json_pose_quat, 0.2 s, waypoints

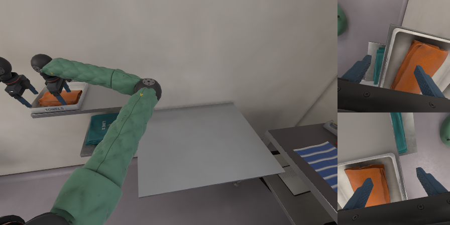R 789 35 439, 16 -1 -99, -99 -6 -16, 90. L 786 212 437, 16 -7 -98, 98 8 16, 89. Base. Camera 31 -456 966, 73 -9 -67, -10 -99 2
{"right": {"position": [0.789, 0.035, 0.439], "rotation": [0.051, -0.727, 0.682, -0.060], "gripper": 0.090}, "left": {"position": [0.786, 0.212, 0.437], "rotation": [0.083, 0.679, 0.729, 0.032], "gripper": 0.089}, "base": [0.000, 0.000, 0.000]}

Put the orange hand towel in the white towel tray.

{"right": {"position": [0.773, 0.032, 0.439], "rotation": [0.055, -0.727, 0.682, -0.063]}, "left": {"position": [0.770, 0.209, 0.439], "rotation": [0.084, 0.679, 0.728, 0.035]}}
